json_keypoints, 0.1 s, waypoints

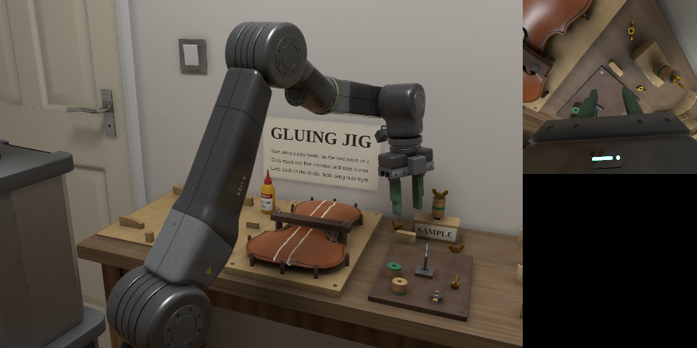R 605 -224 100, -3 -12 -99, 82 -56 4, 45. Base. Camera -416 -460 507, 82 48 -31, 50 -86 -1
{"arm": {"points": [609.1, -208.6, 219.2, 578.5, -205.2, 98.8, 632.1, -241.8, 101.7]}, "base": [0.0, 0.0, 0.000]}

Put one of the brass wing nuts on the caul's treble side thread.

{"arm": {"points": [623.2, -244.3, 211.7, 595.1, -233.8, 91.1, 644.1, -276.2, 93.4]}, "base": [-0.2, -0.3, 0.000]}
